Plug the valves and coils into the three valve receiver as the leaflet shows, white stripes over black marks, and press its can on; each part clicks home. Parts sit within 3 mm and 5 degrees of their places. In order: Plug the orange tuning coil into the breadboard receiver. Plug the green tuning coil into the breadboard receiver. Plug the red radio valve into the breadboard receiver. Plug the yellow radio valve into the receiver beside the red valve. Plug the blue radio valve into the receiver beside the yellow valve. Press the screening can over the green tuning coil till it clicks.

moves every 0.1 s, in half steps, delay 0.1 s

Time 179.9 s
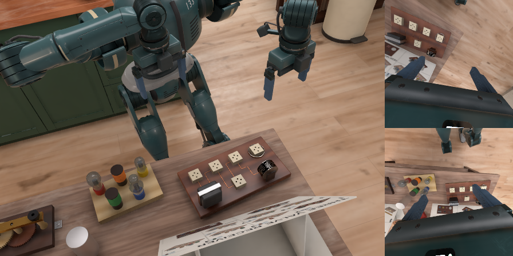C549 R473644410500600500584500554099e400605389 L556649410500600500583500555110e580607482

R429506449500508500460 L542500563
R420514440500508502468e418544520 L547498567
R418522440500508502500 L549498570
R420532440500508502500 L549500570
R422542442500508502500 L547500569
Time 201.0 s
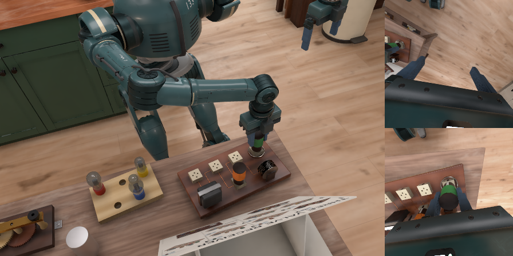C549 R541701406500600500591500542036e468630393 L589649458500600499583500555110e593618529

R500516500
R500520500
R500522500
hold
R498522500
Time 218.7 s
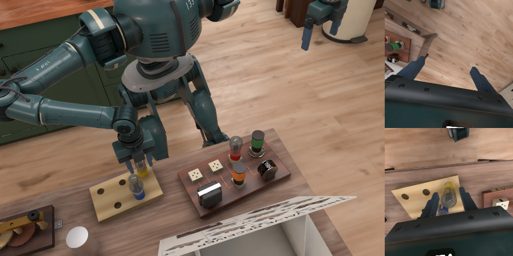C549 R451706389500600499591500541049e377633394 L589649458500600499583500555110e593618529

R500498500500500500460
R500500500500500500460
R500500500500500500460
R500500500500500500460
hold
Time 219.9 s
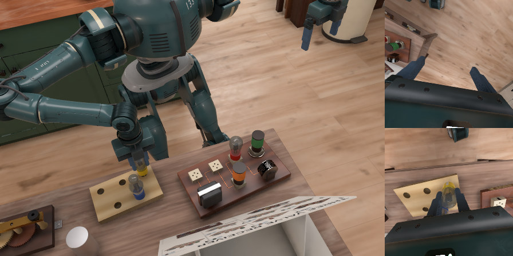C549 R451702390500600499591500541030e377631394 L589649458500600499583500555110e593618529

R562462500
R590472502e592464452
R606482503
R610486504
R612490504500498498500
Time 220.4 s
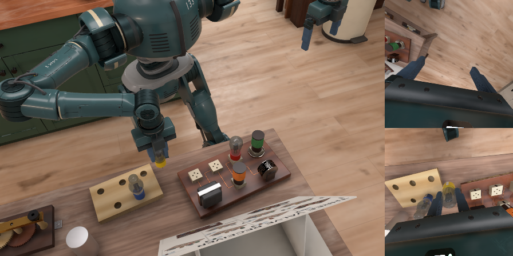C549 R469694390499600499591501541030e396625385 L589649458501600500583500555110e593618529

R610494504
R606498503e605494489
R600500503e600492499
R584500502
R564502501
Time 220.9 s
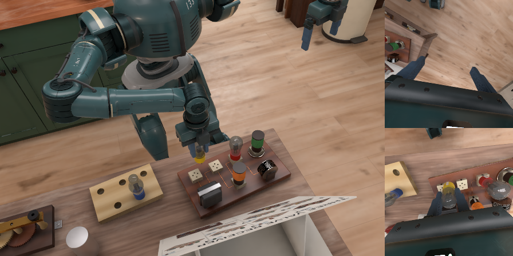C549 R499692392499600500591501542030e426622380 L589649458501600500583500555110e593619529

R534512500500498498500
R510520499
R500514500
hold
R500500500
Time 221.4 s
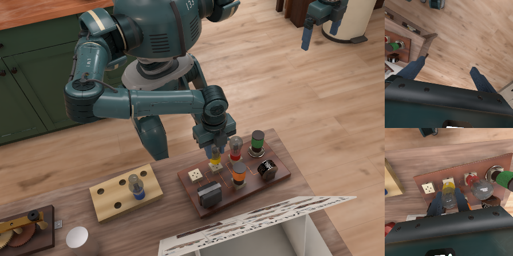C549 R508695392500600500591500542030e434624381 L589649458500600499583500555110e593619529

hold
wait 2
R500504498
R500510496
R500512496
R500512498
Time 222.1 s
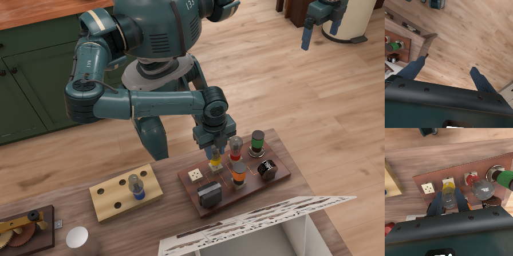C549 R508696391500600500591500542030e435625380 L589649458500600499583500555110e593619529

R500510500
R500510502
R500512500
R500514500
hold
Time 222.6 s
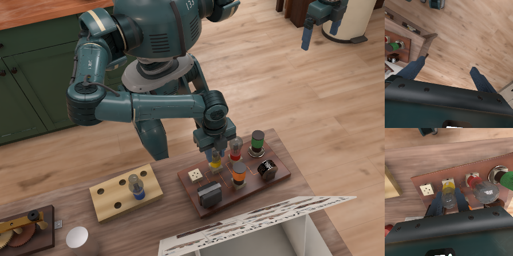C549 R508699392500600500591500542030e435626380 L589649458500600499583500555110e593619529

R500508498
R500508498
hold
R500506498
R500510498
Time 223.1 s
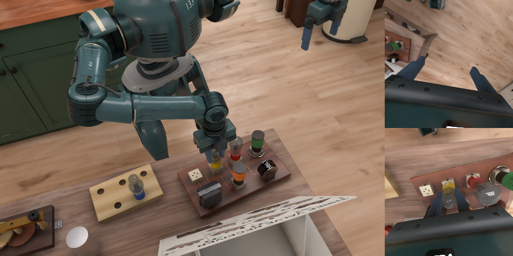C549 R508700392500600500591500542030e435627380 L589649458500600499583500555110e593619529

R500516498
R500520498
R500524498
R500526498
R500526498
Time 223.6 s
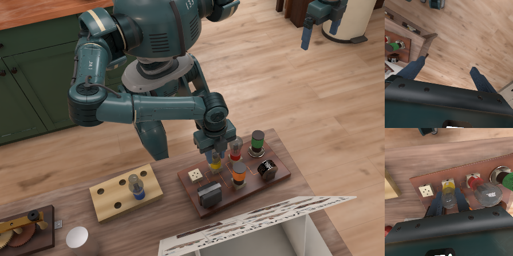C549 R508702392500600500591500542030e436628380 L589649458501600499583500555110e593619529

R500522498
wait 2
R500512498
R500504498
R500498498
R500494498
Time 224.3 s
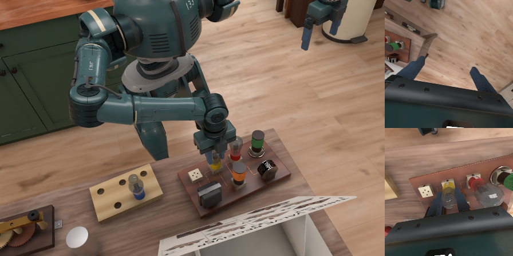C549 R508702392500600500591500542030e435628380 L589649458500600499583500555110e593619529

hold
hold
R500496498
R500498498498500500515
R500500498
hold
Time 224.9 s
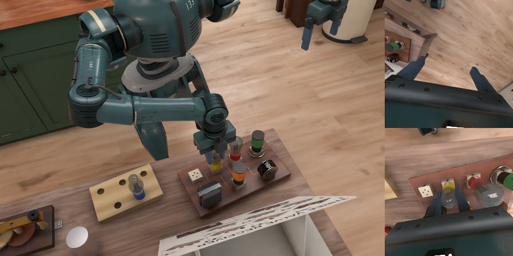C549 R508701391500600499591500542041e435628380 L589649458500600499583500555110e593619529

hold
R500498502
R500482502
R500462500
R498438498
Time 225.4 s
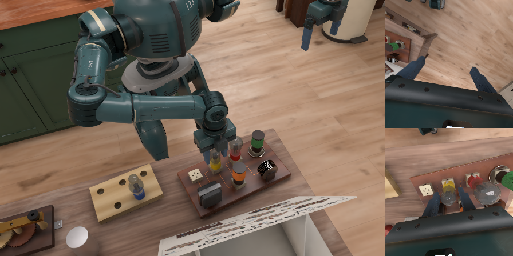C549 R508699391500600499591500542045e435627380 L589649458500600499583500555110e593619529

R490420495500500500515e482458505
R463430487e456460503
R435450477
R414476470502502500500
R406492467
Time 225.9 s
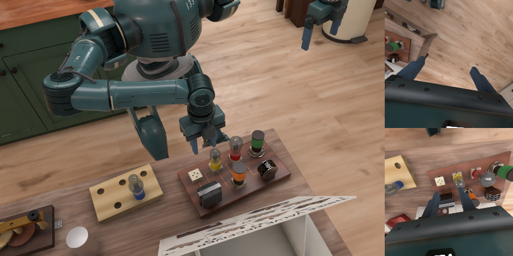C549 R498682388501600499591500542045e425618381 L589649458500600499583500555110e593619529

R404500465
R404500465
R404500467500502502500
R404502467e414512528
R408502467e420512532
